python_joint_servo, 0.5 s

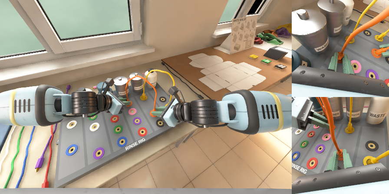R joints 120 46 -103 130 -138 41 50, 477 -46 59, 44 61 -65, 81 -58 1, 16. L joints 119 49 -101 124 -139 44 51, 539 98 55, 57 -49 -66, -68 -73 -4, 16. Torso joints 301. Base. Head 0 48. Camera 221 0 441, 67 0 -74, 0 -100 0
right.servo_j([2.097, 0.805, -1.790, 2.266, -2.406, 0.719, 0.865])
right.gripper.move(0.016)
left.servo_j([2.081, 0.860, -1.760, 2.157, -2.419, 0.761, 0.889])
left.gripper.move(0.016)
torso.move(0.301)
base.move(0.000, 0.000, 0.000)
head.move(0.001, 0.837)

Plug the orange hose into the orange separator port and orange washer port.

right.servo_j([2.100, 0.783, -1.804, 2.243, -2.361, 0.737, 0.848])
right.gripper.move(0.000)
left.servo_j([2.084, 0.846, -1.768, 2.140, -2.373, 0.770, 0.867])
left.gripper.move(0.000)
torso.move(0.300)
head.move(0.002, 0.835)
